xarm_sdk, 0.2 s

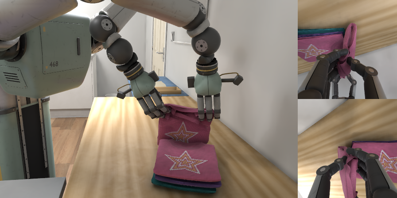R 601 105 163, 8 28 -96, 22 -94 -26, 5, tips 0 -6 142, 23 7 144, 0 16 147, -23 12 146. L 454 74 161, 48 34 -81, -22 94 26, 5, tips 0 6 143, 23 -7 144, 0 -17 148, -23 -7 144. Base. Camera 687 -608 398, -37 89 -27, 92 39 3
right.set_servo_cartesian([600.8, 105.1, 162.9, -164.8, -8.0, 10.7])
right.set_gripper_position(32)
right.move_thumb(0.0, -6.4, 142.0)
right.move_index(23.0, 6.6, 143.6)
right.move_middle(0.0, 16.1, 147.1)
right.move_ring(-23.0, 12.1, 146.0)
left.set_servo_cartesian([454.3, 73.5, 160.7, 162.1, 31.4, -176.5])
left.set_gripper_position(35)
left.move_thumb(0.0, 5.7, 142.6)
left.move_index(23.0, -6.8, 144.3)
left.move_middle(0.0, -17.2, 147.6)
left.move_ring(-23.0, -7.5, 144.4)
base.move(0.0, 0.0, 0.0)

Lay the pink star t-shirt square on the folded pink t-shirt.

right.set_servo_cartesian([604.7, 100.7, 173.0, -165.0, -8.1, 10.5])
right.set_gripper_position(0)
right.move_thumb(0.0, 1.1, 138.5)
right.move_index(23.0, 6.6, 143.5)
right.move_middle(0.0, 5.6, 143.7)
right.move_ring(-23.0, 7.0, 143.9)
left.set_servo_cartesian([457.7, 69.3, 171.0, 162.3, 31.6, -176.7])
left.set_gripper_position(0)
left.move_thumb(0.0, -3.4, 138.6)
left.move_index(23.0, -6.3, 144.5)
left.move_middle(0.0, -5.0, 143.2)
left.move_ring(-23.0, -5.3, 143.2)
